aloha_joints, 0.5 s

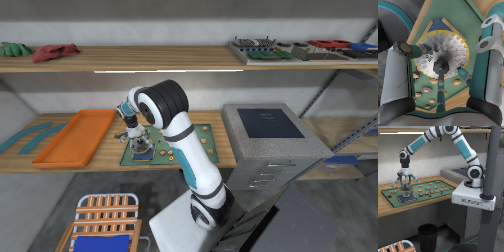R joints -10 27 99 0 54 61, 597 95 135, 0 0 -100, 63 -78 0, 84, tips 0 -50 147, 109 -35 133, 29 40 147, -29 40 147, -112 -36 130. Torso joints 632. Base. Camera 8 139 781, 57 -42 -71, -59 -81 0
[-0.172, 0.472, 1.732, 0.004, 0.937, 1.060, 0.53, 0.000, -0.050, 0.147, 0.109, -0.035, 0.133, 0.029, 0.040, 0.147, -0.029, 0.040, 0.147, -0.112, -0.036, 0.130, 0.632, 0.000, 0.000, 0.000]

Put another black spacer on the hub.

[-0.171, 0.453, 1.723, 0.003, 0.967, 1.042, 0.44, 0.000, -0.041, 0.147, 0.114, -0.037, 0.128, 0.024, 0.033, 0.147, -0.024, 0.033, 0.147, -0.113, -0.037, 0.129, 0.632, 0.000, 0.000, 0.000]
